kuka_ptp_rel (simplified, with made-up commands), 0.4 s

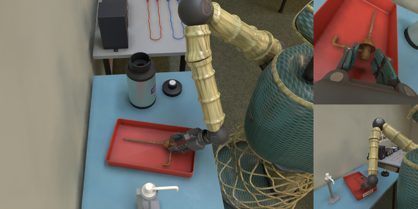R joints 132 -6 51 135 70 72 149, 520 61 42, 68 -22 -70, -20 -97 11, 45. Torso joints 452. Camera 631 687 1198, -2 -59 -81, -100 4 0

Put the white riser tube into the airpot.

PTP_REL {A1 0.86, A2 0.47, A3 0.82, A4 0.47, A5 0.91, A6 0.12, A7 -0.49}
